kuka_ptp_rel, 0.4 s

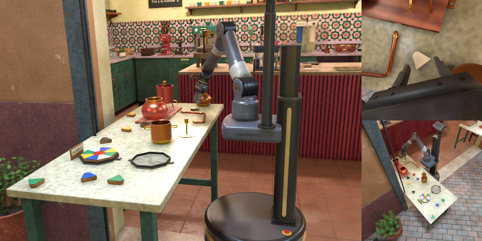R joints 52 40 91 29 49 78, 407 -307 860, 32 19 -93, 51 -86 1, 64. Torso joints 456. Base. Camera -99 1847 1337, 27 -93 -26, -96 -27 -3

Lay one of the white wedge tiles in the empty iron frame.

PTP_REL {A1 -0.23, A2 0.54, A3 0.05, A4 0.16, A5 -0.63, A6 0.13}
